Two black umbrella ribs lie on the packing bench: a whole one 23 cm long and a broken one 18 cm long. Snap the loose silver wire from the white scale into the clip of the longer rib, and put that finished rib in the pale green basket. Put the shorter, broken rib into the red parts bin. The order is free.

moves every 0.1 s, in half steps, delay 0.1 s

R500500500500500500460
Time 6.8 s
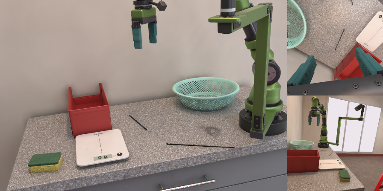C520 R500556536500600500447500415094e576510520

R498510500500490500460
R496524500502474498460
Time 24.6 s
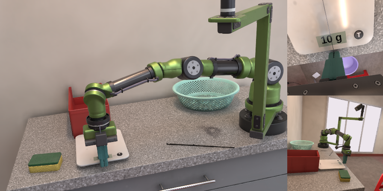C520 R462632456500600500597500522001e533567488

R500500500
hold
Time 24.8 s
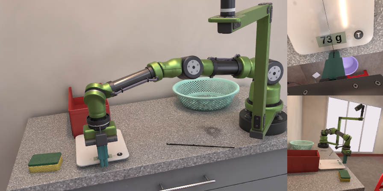C520 R462632456500600500597500522001e533567488

hold
R513490507500506500500
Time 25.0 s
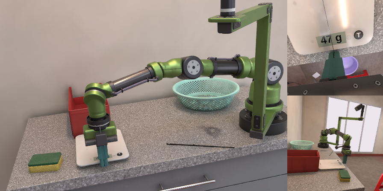C520 R462632456500600500597500522001e533567488

R527480514500516500500
R535480519500526500500
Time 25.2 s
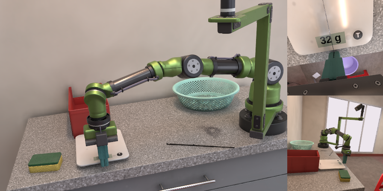C520 R463631457500600500598500521001e533564489

R537488519500532500500
R537492519500536500500
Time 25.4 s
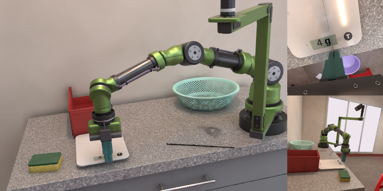C520 R467629459500600500599500512001e535555492

R537494519500538498500
R539496519500536498500
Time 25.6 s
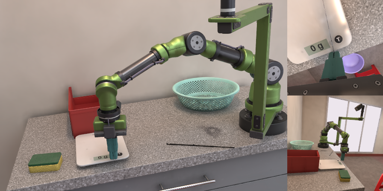C520 R471628461499600500600501498001e537548495

R537496519500536500500
R537498519500536500500
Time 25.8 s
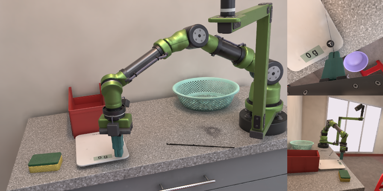C520 R475627463500600500599500485001e540543497

R537498519500536500500
R537498519500536498500
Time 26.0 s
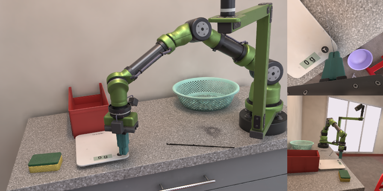C520 R479627465499600500596500471001e542538498

R537498519500536498500
R537500519500536500500
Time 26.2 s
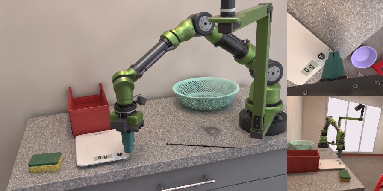C520 R483627467500600500591500459001e545535499

R537500519500538500500
R535500519500538500500
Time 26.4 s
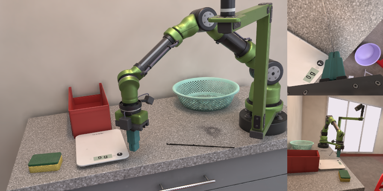C520 R487627469500600500584500447001e547531500

R535500519500536500500
R537502519500536498500
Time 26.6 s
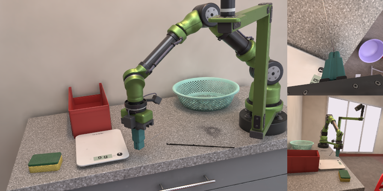C520 R491627471499600500576500435001e550528500

R537502519500536498500
R537502519500536500500
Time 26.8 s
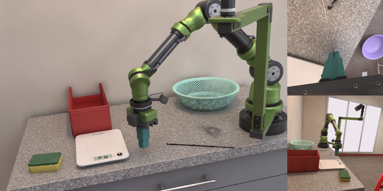C520 R495627473500600500566500425001e553526501

R537502519500536500500
R537502519500536500500
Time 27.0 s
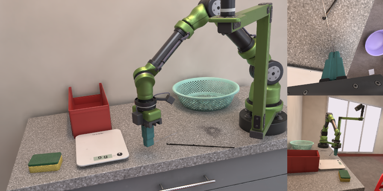C520 R499627475500600500555500417001e555523501

R537504519500536500500
R537504519500536498500
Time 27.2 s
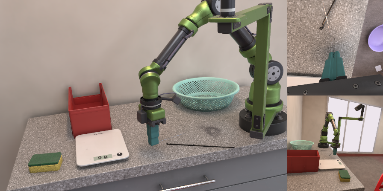C520 R503628477499600500544500410001e558521502

R537504519500536498500
R537504517500536500500
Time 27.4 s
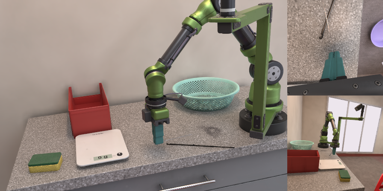C520 R507628479500600500531500405001e561519502

R535506519500536500500
R535508519500536500500
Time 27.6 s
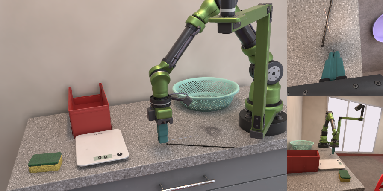C520 R511628481500600500517500402001e563517502

R537508519500536500500
R535510519500534498500
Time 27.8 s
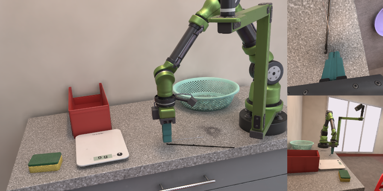C520 R514629483500600500504500400001e565516502

R533512519500534498500
R529516514500526500500
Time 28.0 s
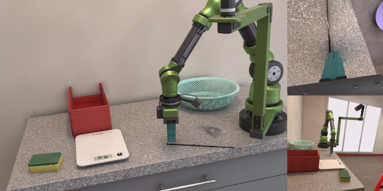C520 R518630485500600500491500400001e567515502

R523518510500516500500
R511512507
